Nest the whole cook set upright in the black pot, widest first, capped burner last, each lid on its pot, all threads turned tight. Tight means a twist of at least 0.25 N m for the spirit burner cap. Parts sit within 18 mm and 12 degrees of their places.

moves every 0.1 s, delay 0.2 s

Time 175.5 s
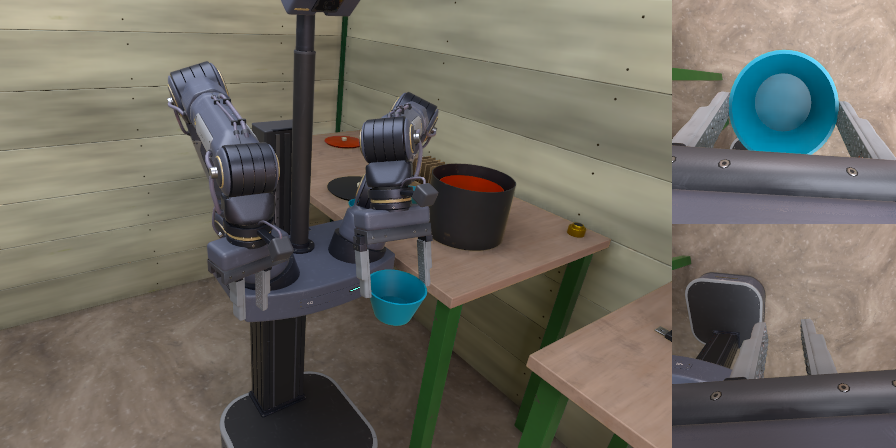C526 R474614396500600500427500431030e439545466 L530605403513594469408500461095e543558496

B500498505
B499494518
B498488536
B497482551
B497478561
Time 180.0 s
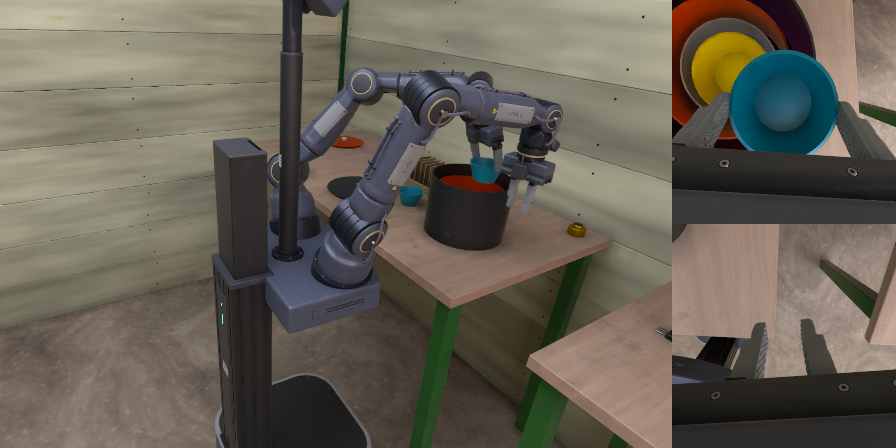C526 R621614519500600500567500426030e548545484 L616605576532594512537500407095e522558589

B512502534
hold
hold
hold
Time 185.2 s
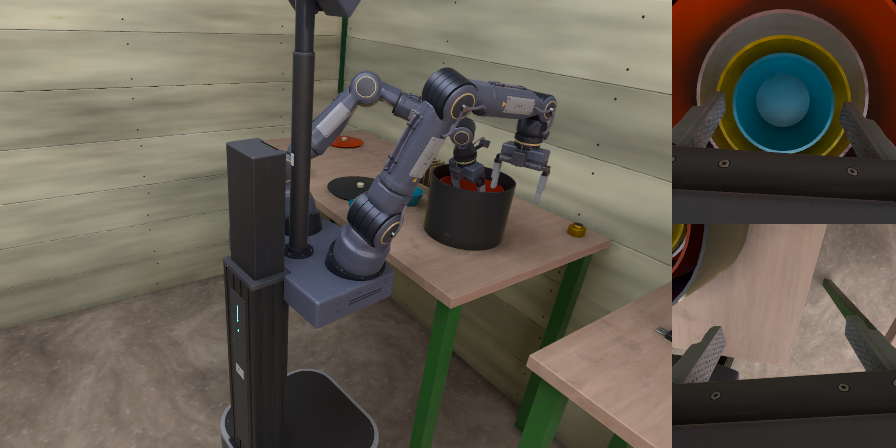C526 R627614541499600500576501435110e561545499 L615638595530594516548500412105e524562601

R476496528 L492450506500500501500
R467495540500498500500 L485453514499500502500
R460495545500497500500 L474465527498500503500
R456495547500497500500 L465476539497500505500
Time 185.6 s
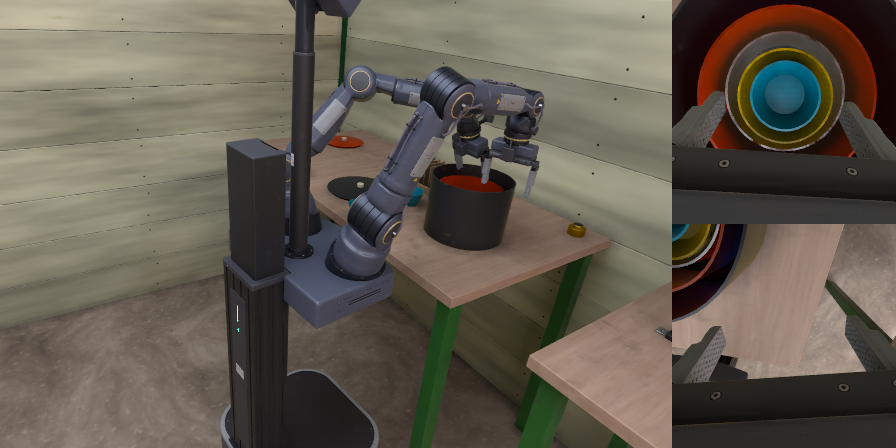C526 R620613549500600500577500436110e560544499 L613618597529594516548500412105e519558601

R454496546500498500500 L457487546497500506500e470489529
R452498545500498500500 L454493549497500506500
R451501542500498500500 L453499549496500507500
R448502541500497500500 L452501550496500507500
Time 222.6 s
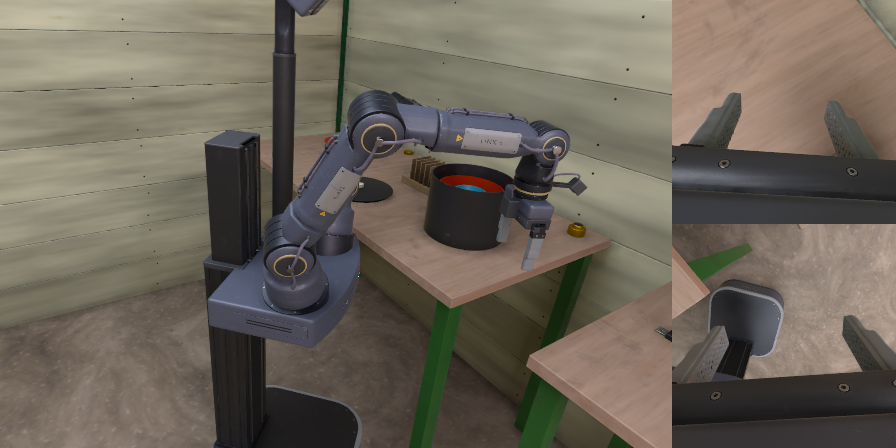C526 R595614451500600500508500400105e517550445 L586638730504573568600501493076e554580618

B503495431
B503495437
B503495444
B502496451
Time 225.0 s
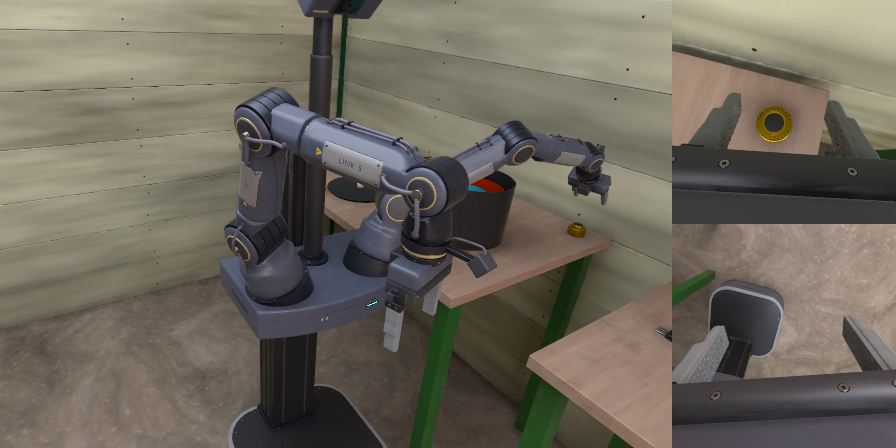C526 R536614391500600500438500421105e474550439 L717638602549573547569501427076e618579542

hold
L498506502
L497516504
L497531506
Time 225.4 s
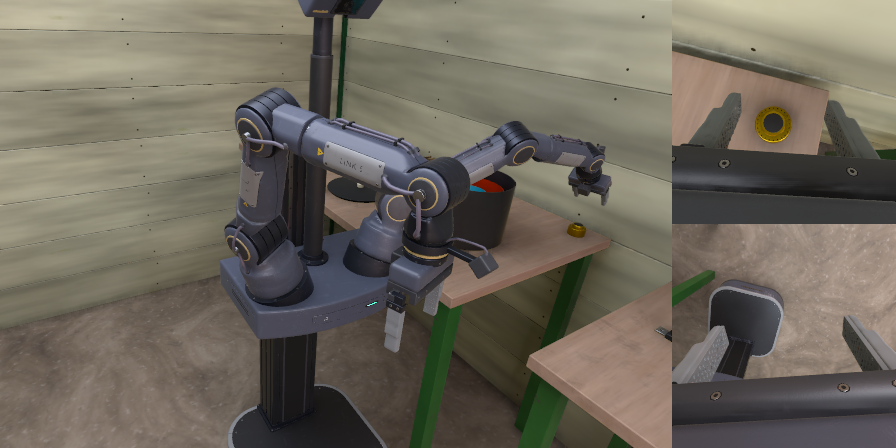C526 R536614391500600500438500421105e475550439 L717638602549573547569501427076e618580542

L497539507
L497536506499499500500
L497524504
L497510501500500499500
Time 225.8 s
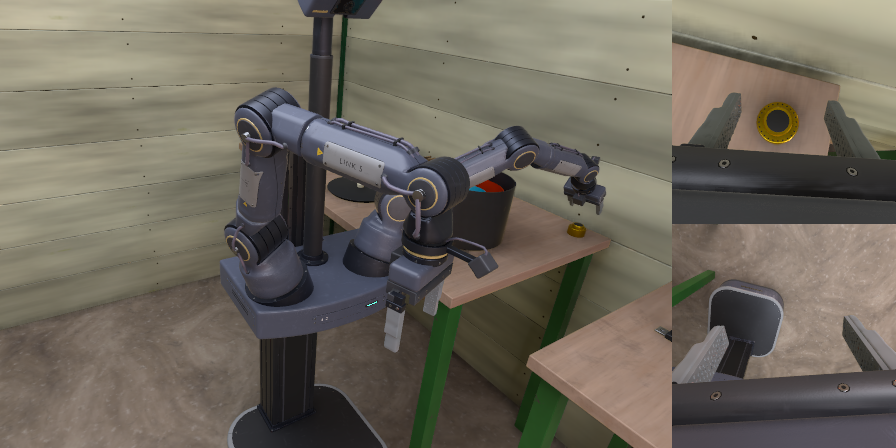C526 R536614391500600500438500421105e475550439 L717649604549573547569501427076e621584543

hold
hold
hold
hold
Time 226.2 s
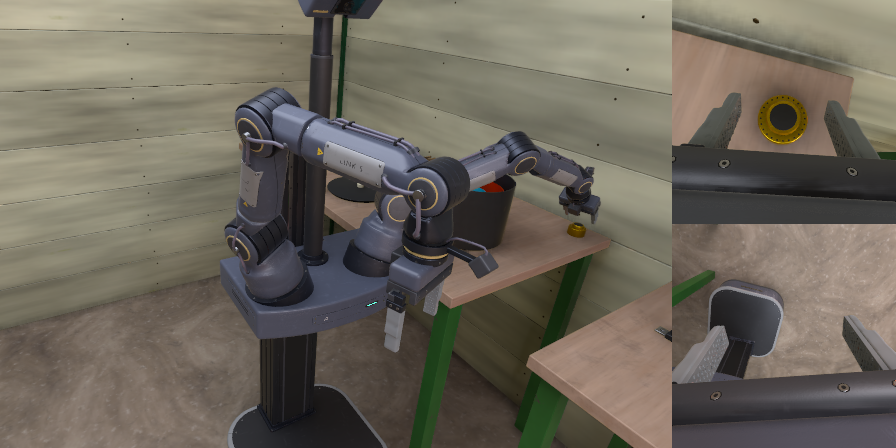C526 R536614391500600500438500421105e475550439 L716656605549573547569500428076e622586543

hold
L499503500
L499509500
L499517501
L499522501
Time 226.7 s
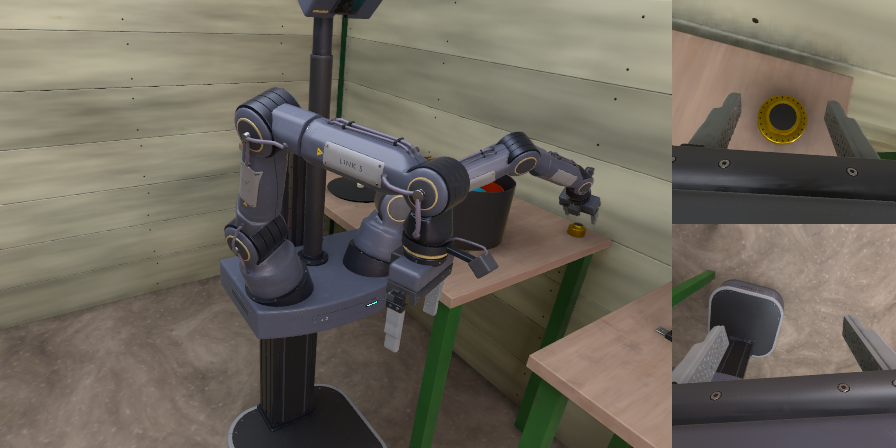C526 R536614391500600500438500421105e475550439 L716657605549573547569500428076e622587543

L499524500
L499520500
L498514501
L498507501
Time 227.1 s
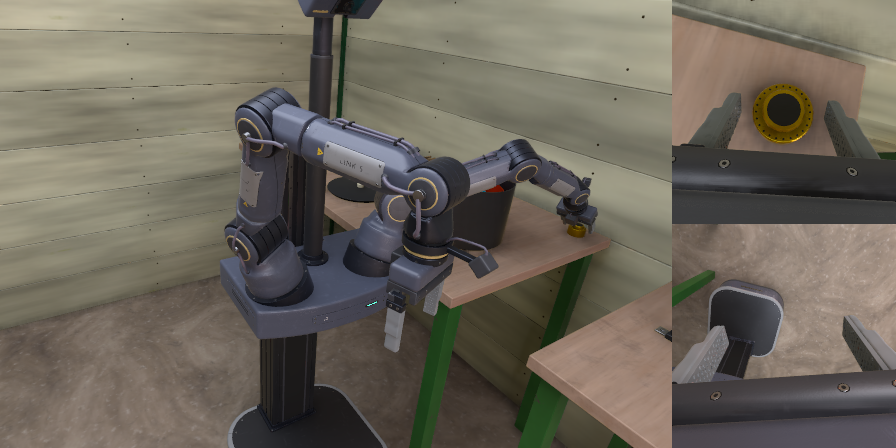C526 R536614391500600500438500421105e475550439 L717667605549573547569500428076e624591543

L499502500
hold
hold
hold
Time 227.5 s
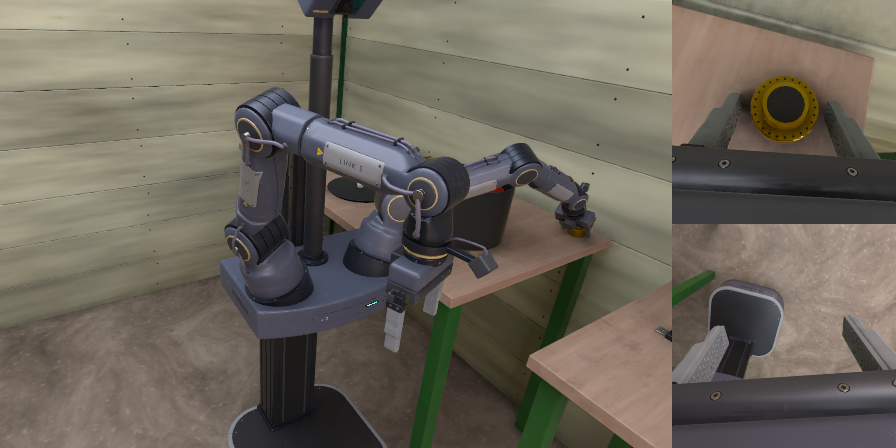C526 R536614391500600500438500421105e475550439 L717670605550573547569500428076e625594543

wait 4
L499498500500500500460
L498498500500500500460
L498498500500500500460
hold
L499499500500500500460
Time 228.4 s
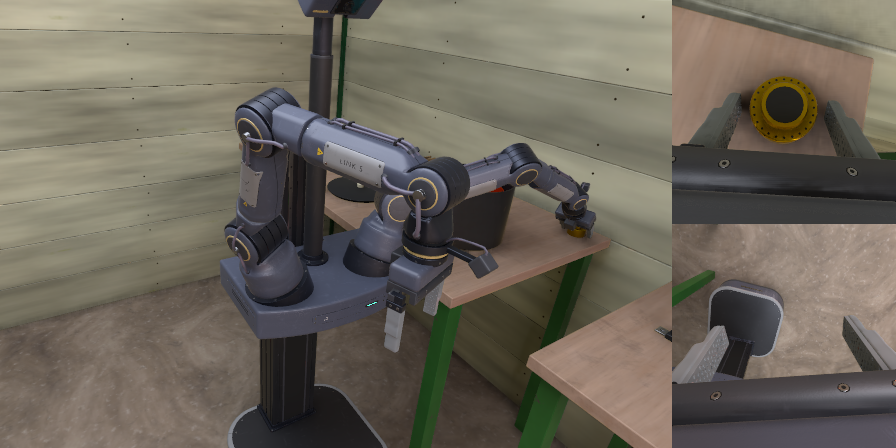C526 R536614391500600500438500421105e475550439 L717670605549573547569500428071e625594543

L499499501500500500490
L499497501500500500490
L498494500500500500490
L496484498500499500500
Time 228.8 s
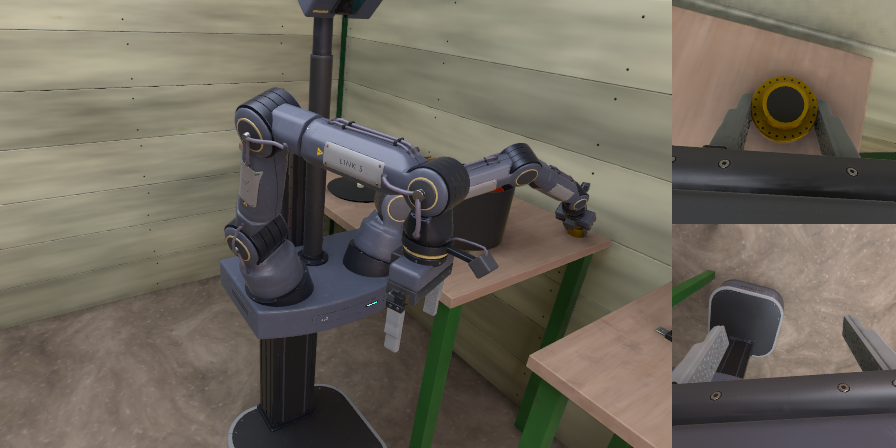C526 R536614391500600500438500421105e475550439 L717670605549573547569500428053e625594543

L491472495500498500500
L484461490500497499500
L475455483500495500500
L467453477500493500500
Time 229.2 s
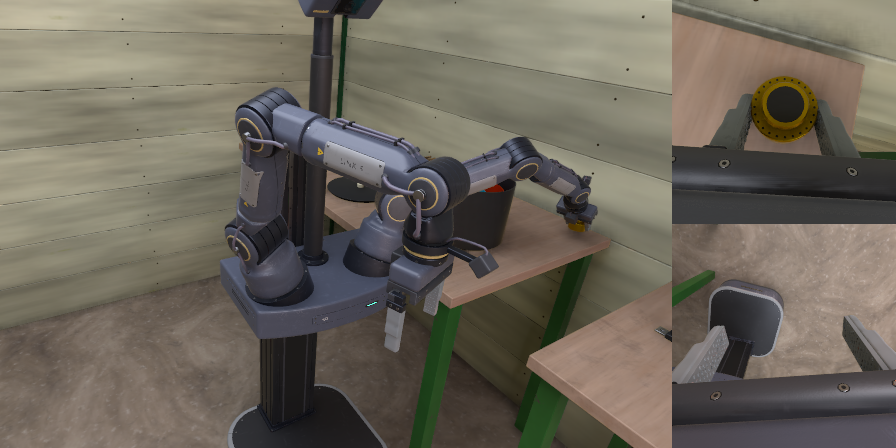C526 R536614391500600500438500421105e475550439 L715662604549573548570500429053e624589541

L461455473500491500500
L458457471500490500500
L456459470500490500500
L455461470500490500500
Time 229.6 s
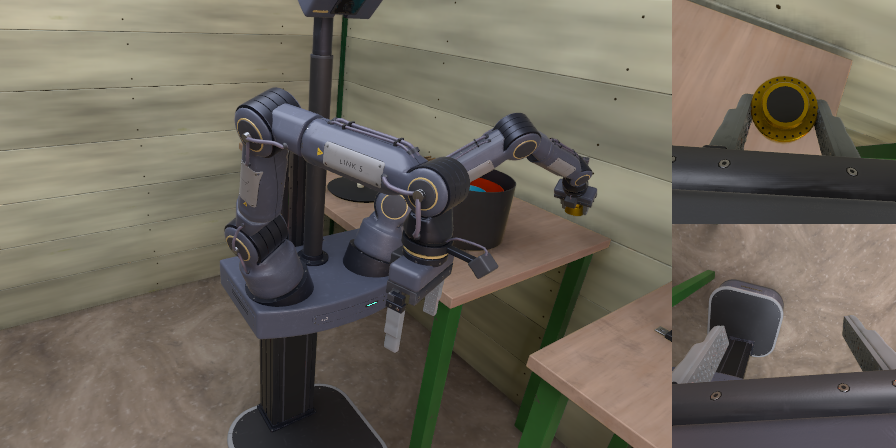C526 R536614390500600500438500421105e475550439 L701643594544573552577499436053e614572530

L454462469500490501500
L454465468500489501500
L453466467500489500500
L452468467501489500500
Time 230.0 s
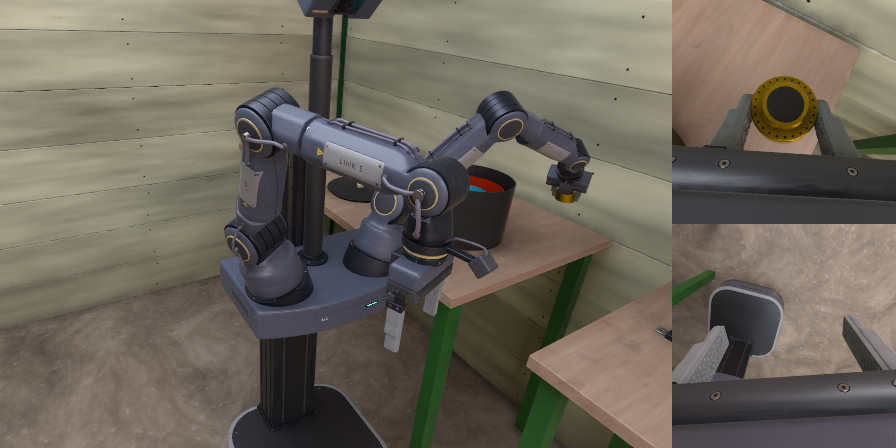C526 R536614391500600500438500421105e475550439 L683628581536573558585500447053e598558518

L451469466501489500500
L451474466501489500500
L453483468500489500500
L461491473500491501500
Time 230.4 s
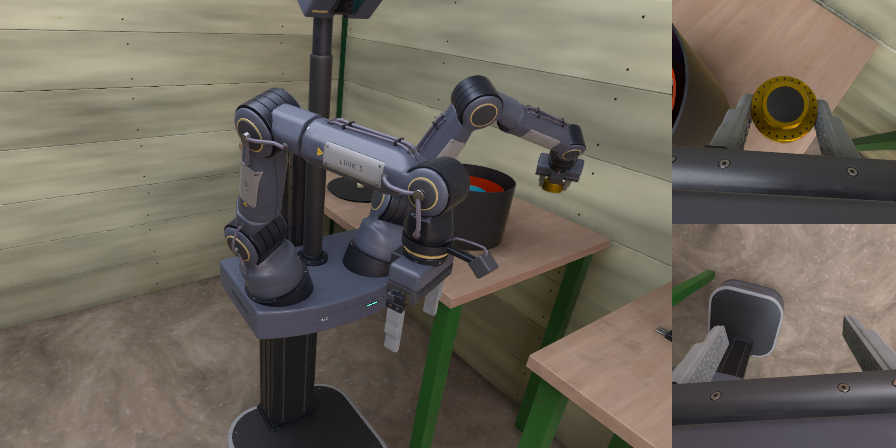C526 R536614391500600500438500421105e475550439 L664616568528573562592499460053e579549508

L473498481500494501500
L485502490
L494502497500498500500
hold
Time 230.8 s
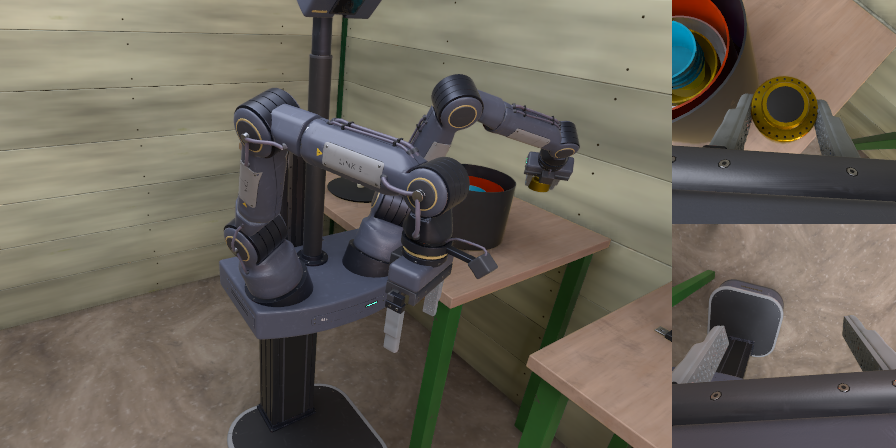C526 R536614390500600500438500421105e475550439 L650613558520573565595500470053e566548500

hold
hold
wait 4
B499500500
B495500500
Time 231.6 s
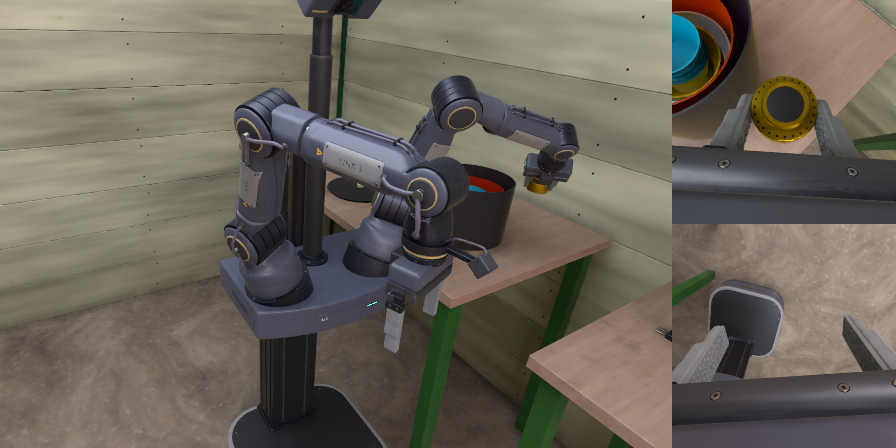C526 R536614390500600500438500421105e475550439 L649614557519573565596500471053e565549498

B489500500
B482500500
B476500500
L498500501 B471500500
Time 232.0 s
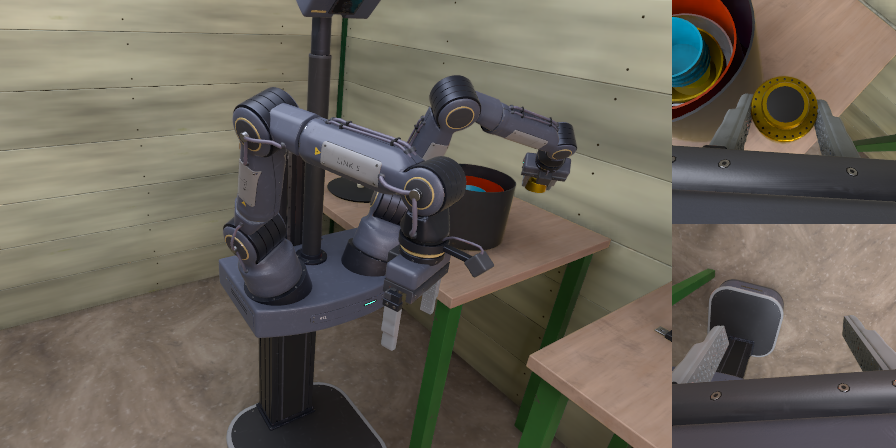C526 R535614393500600500438500421105e473550441 L648614560519573565596500471053e564549500

B466500500
B460500500
B455500499
B450500499
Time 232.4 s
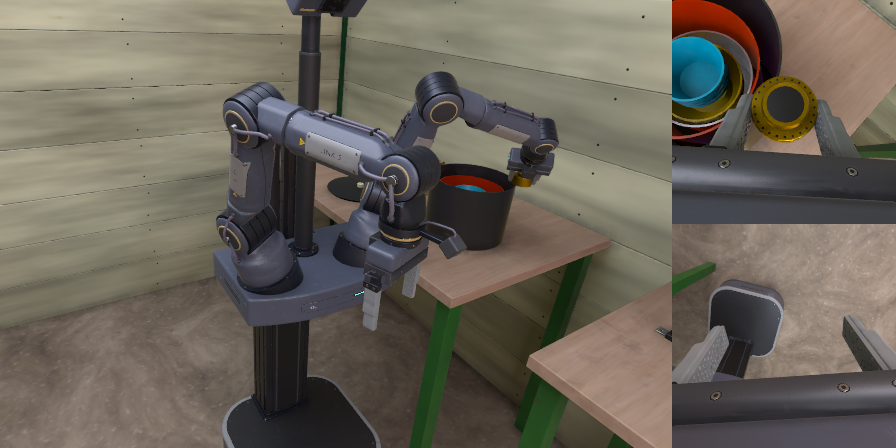C526 R528614404500600500438500421105e467550451 L641614570519573565596500471053e558549510

B445500500
B442500500
B437500500
B434500500
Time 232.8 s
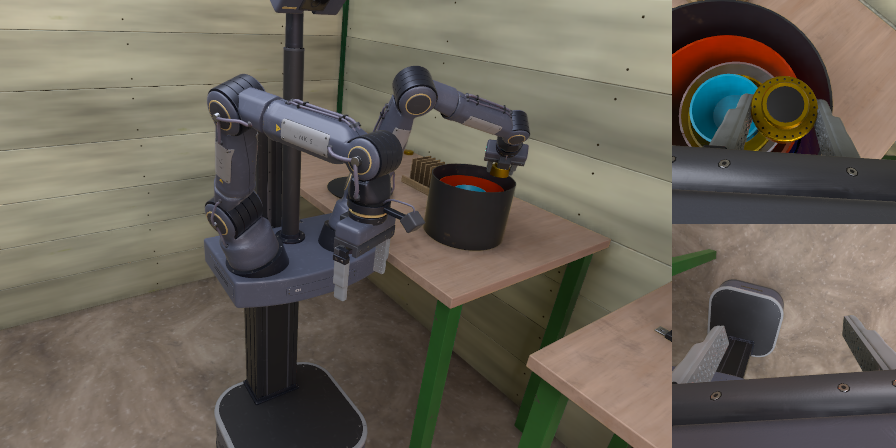C526 R516614422500600500438500421105e456550468 L629614589519573565596500471053e547549527

B430499500
B429499499
B426500499
B425500500
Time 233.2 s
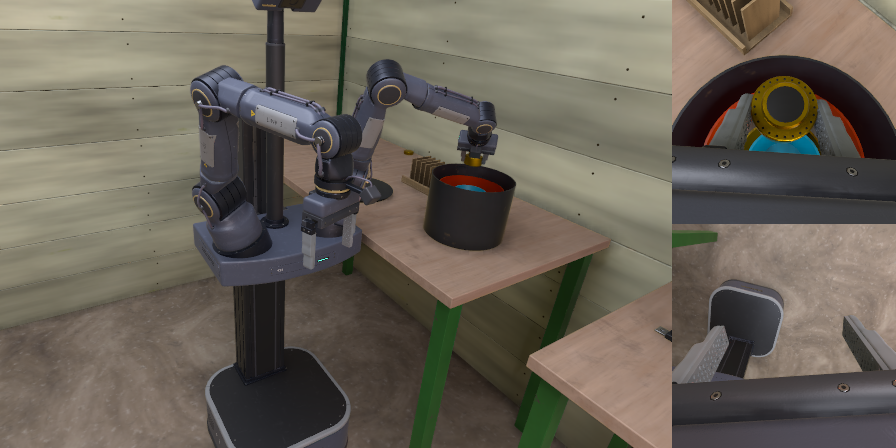C526 R501614445500600500438500421105e442550491 L615614612519573565596500471053e533549550

B424500500
B423500500
B422500500
B422500500
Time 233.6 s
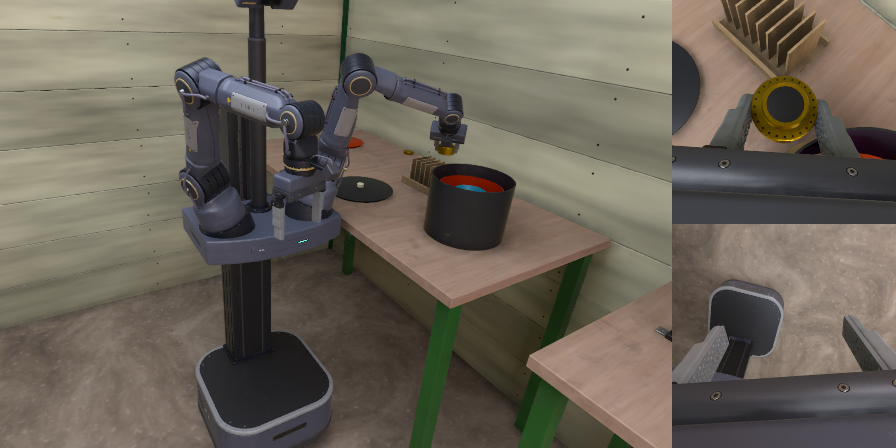C526 R484614472500600500438500422105e425550517 L598614638520573565596500471053e516549576

B423500499
B427500499
B429500500
B429500500
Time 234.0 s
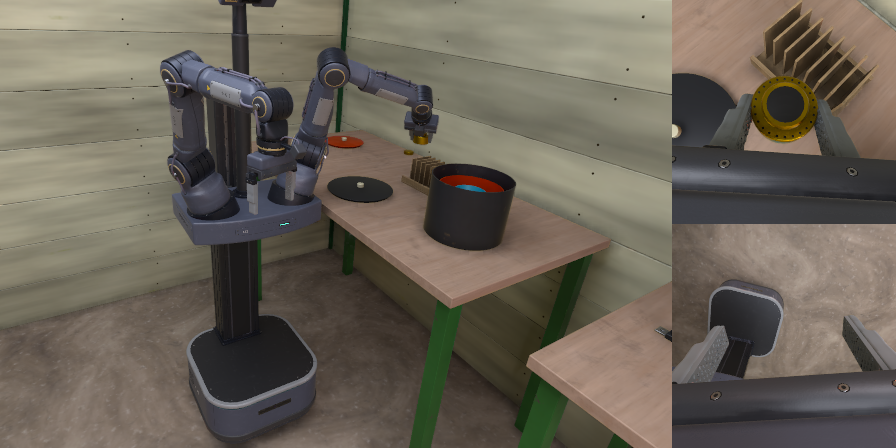C526 R466614500500600500438500422105e408550545 L580614666520573565596500471053e499549604

B432500500
B433499500
B438499500
B442500499
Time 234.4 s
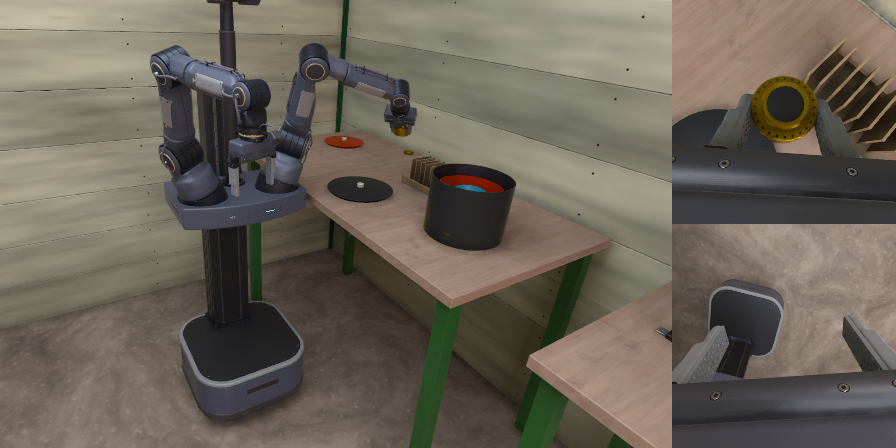C526 R451614524500600500438500422105e392550570 L565614690520573565596500471053e483549629

B447501499
B450500500
B455500500
B461500500
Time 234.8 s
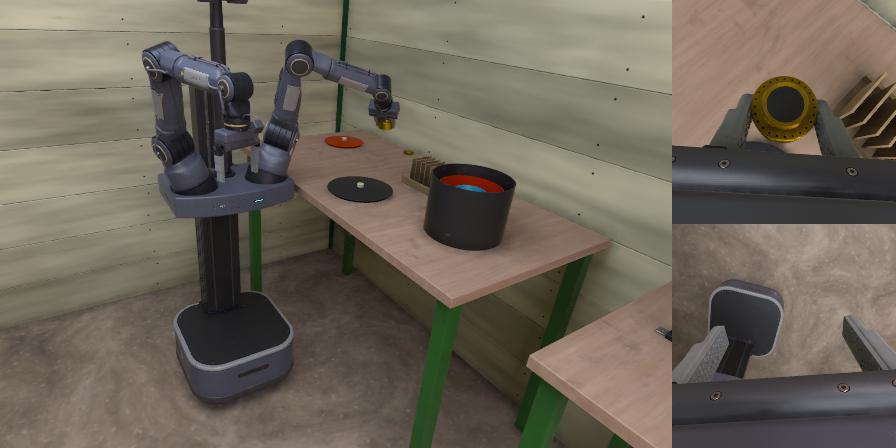C526 R439614544500600500438500422105e379550591 L553614710520573565596500471053e470549649

B466500500
B472499500
B477500500
B483500500
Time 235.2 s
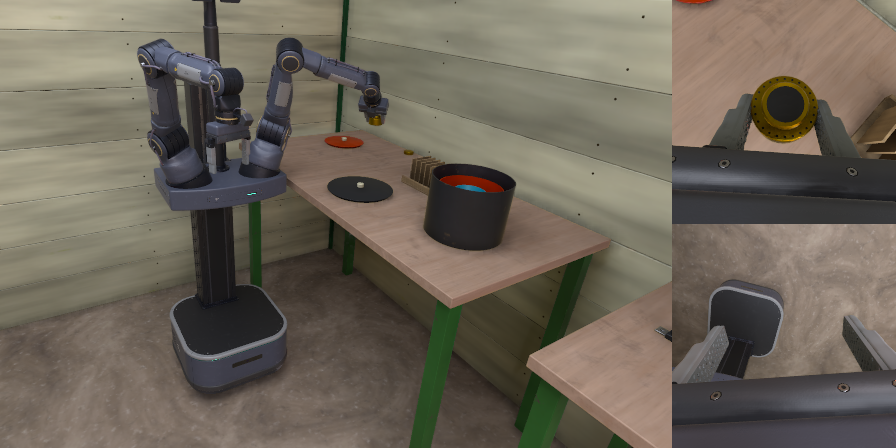C526 R430614558500600500438500422105e370550605 L544614724520573565596500471053e461549664

B489500500
hold
hold
hold
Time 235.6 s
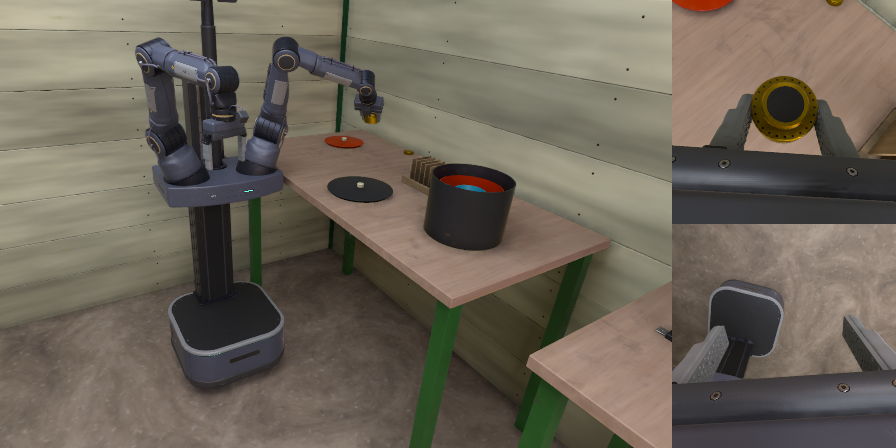C526 R427614563500600500438500422105e366550612 L541614729520573565596500471053e457549670

hold
hold
hold
hold
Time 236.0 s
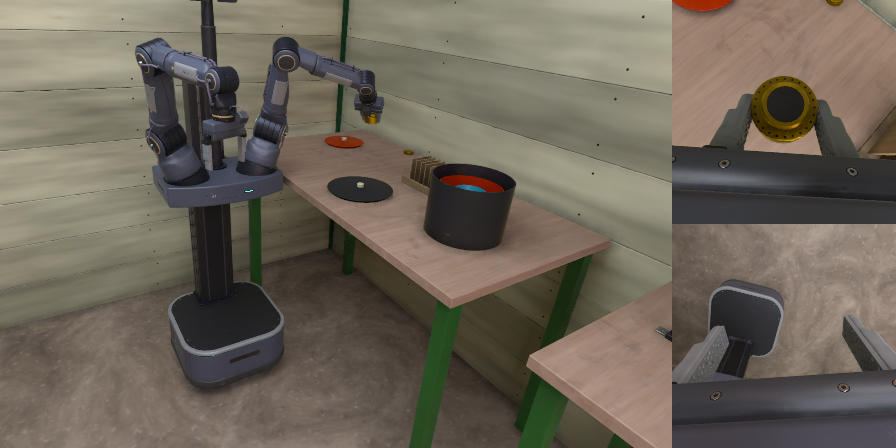C526 R427614563500600500438500422105e366550612 L541614729520573565596500471053e457549670

hold
L498508501
L498520501
L498537501
L497551501
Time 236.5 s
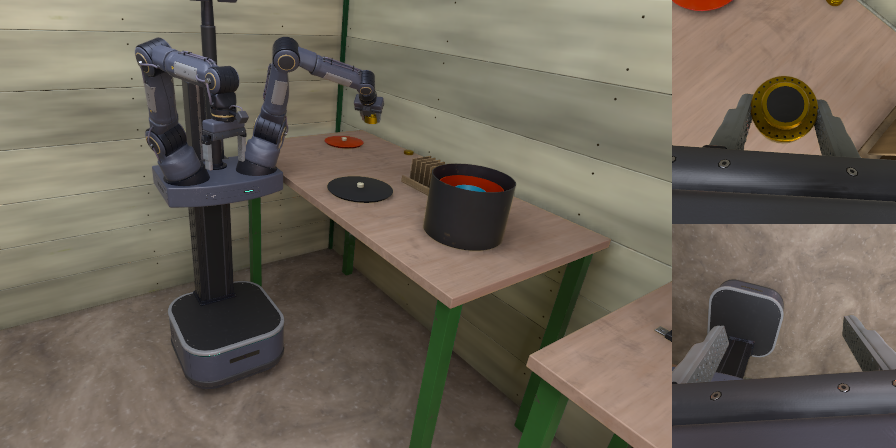C526 R427614563500600500438500422105e366550612 L541615729520573565596500471053e457549670

L496561502
L496564502
L496563501500499500500
L497557501
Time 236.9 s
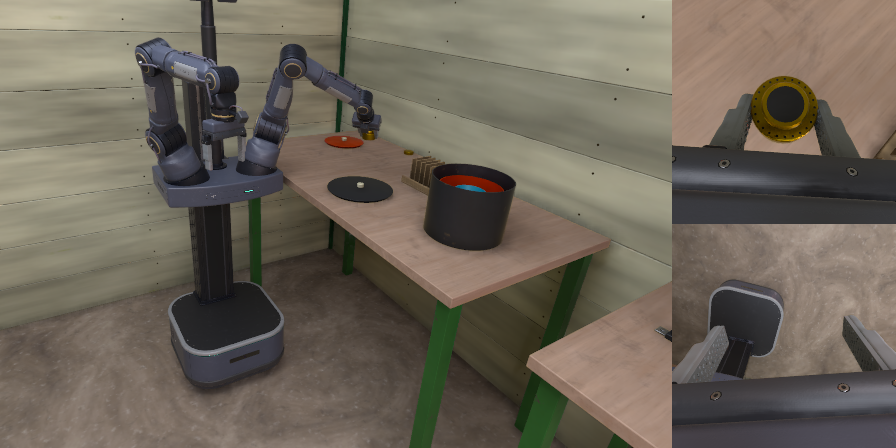C526 R427614563500600500438500422105e366550612 L540635730520573566596500471053e465555664

L497544501
L498528500
L498513500
hold
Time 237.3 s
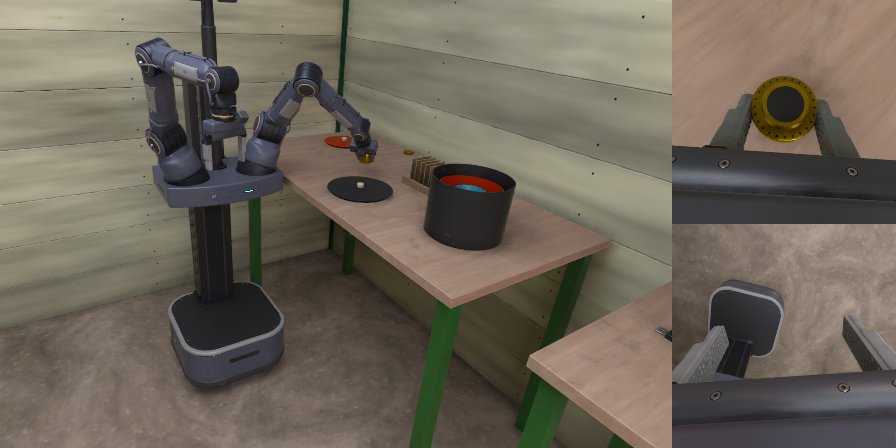C526 R427614563500600500438500422105e366550612 L539659730519573566596501472053e478567657

L499499500
hold
hold
L499502500
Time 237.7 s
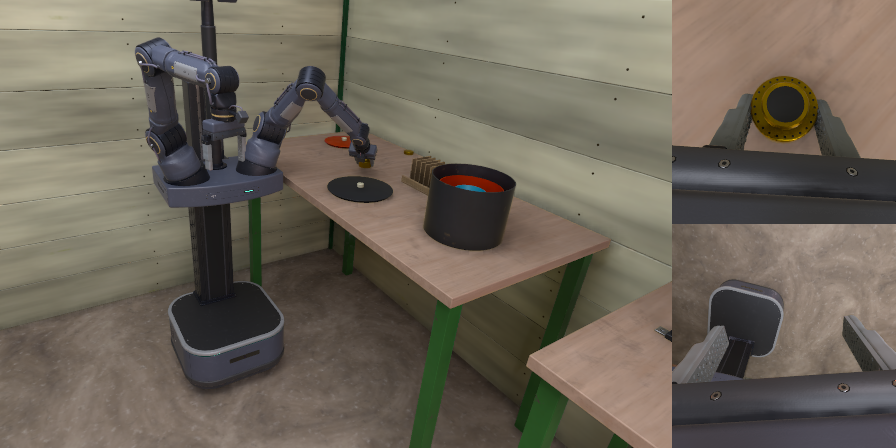C526 R427614563500600500438500422105e366550612 L539663730519573566596500472053e480569656

L499505501
L499509501
L499512500
L499512500
L499510500
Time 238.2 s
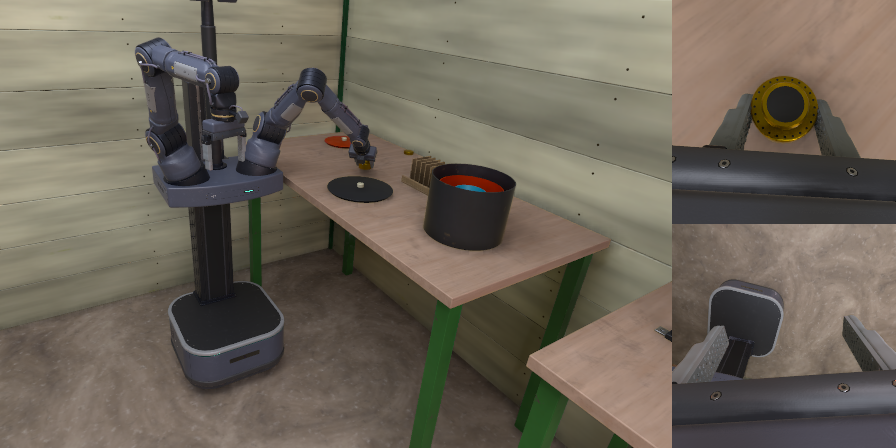C526 R427614563500600500438500422105e366550612 L539665730519573566596500472053e481571655

L499507501
L499504501
hold
L499500500
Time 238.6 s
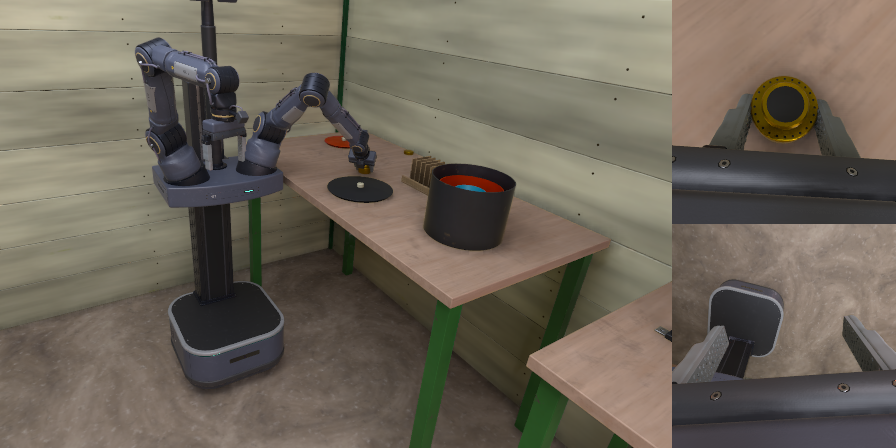C526 R427614563500600500438500422105e366550612 L539670730519573566596500472053e483574654

L499500500499500500500
hold
hold
L499500500500500500523
